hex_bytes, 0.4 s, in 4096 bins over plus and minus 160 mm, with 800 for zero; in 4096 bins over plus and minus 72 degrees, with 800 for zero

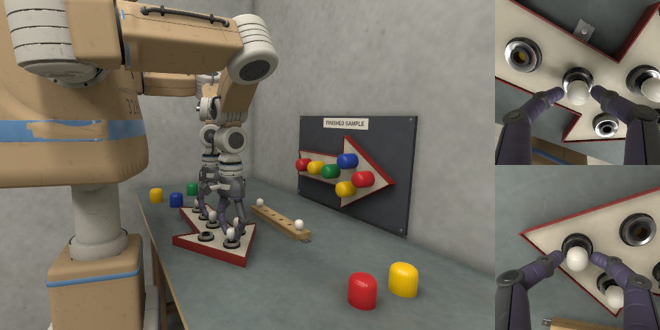R -40 292 734, 0 100 0, -61 0 79, 31, tips 0 -24 146, 0 24 147. L -104 291 870, 0 100 0, 83 0 -56, 31, tips 0 24 146, 0 -24 147. Base. Camera 351, 0 16 99, 100 0 0

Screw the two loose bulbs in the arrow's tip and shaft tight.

8008018077FA8023D8C148008008008008008008097FD7F67FC8012C8C05800800800800800800800800800
